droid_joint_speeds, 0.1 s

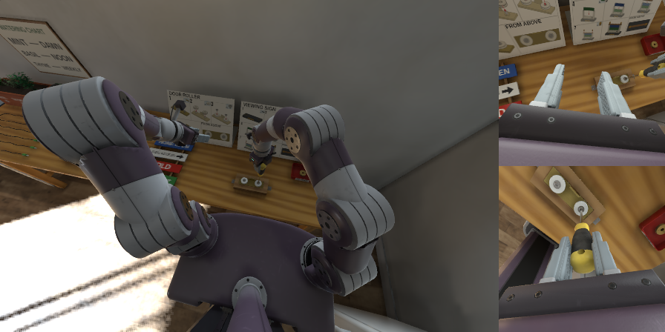R joints -34 28 29 85 -1 38 161, 404 44 225, -1 -2 -100, 82 -58 1, 31. L joints 38 -8 33 117 70 39 60, 412 297 375, 61 -27 -75, -41 -91 0, 50. Torso joints 783. Base. Camera 8 16 884, 51 10 -86, 20 -98 0

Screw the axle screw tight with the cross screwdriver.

[0.00, -0.08, 0.04, 0.09, -0.07, -0.13, -1.63, 0.77, 0.00, 0.00, 0.00, 0.00, 0.00, 0.00, 0.00, 0.47, 0.001, 0.000, 0.000, 0.00]
